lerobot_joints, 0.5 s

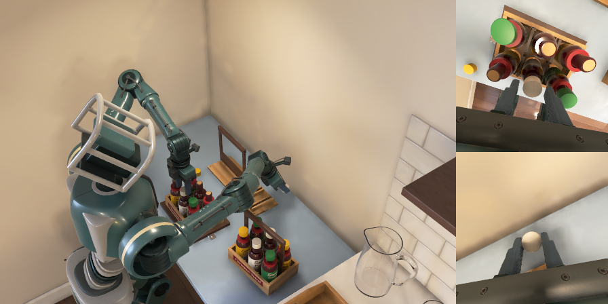R joints 93 -5 -123 46 -98 56 -104, 683 -31 62, 53 -14 -84, -26 -97 0, 31. L joints 122 32 -112 130 109 -71 97, 308 91 169, 0 0 -100, 13 -99 0, 43. Torso joints 355. Base. Camera -226 -1058 1440, 40 63 -66, 84 -55 -2
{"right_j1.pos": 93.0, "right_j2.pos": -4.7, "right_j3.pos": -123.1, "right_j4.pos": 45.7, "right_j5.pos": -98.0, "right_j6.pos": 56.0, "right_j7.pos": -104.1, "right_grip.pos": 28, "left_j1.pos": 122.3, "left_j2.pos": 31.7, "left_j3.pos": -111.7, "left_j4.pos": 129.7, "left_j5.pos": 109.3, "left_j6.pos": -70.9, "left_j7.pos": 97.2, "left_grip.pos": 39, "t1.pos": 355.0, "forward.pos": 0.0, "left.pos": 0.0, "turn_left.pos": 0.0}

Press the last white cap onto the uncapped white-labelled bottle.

{"right_j1.pos": 109.1, "right_j2.pos": 5.1, "right_j3.pos": -121.8, "right_j4.pos": 79.7, "right_j5.pos": -100.5, "right_j6.pos": 62.5, "right_j7.pos": -87.3, "right_grip.pos": 18, "left_j1.pos": 125.4, "left_j2.pos": 41.9, "left_j3.pos": -111.6, "left_j4.pos": 123.8, "left_j5.pos": 113.2, "left_j6.pos": -79.0, "left_j7.pos": 82.3, "left_grip.pos": 42, "t1.pos": 354.7, "forward.pos": -0.2, "left.pos": 0.1, "turn_left.pos": 0.0}
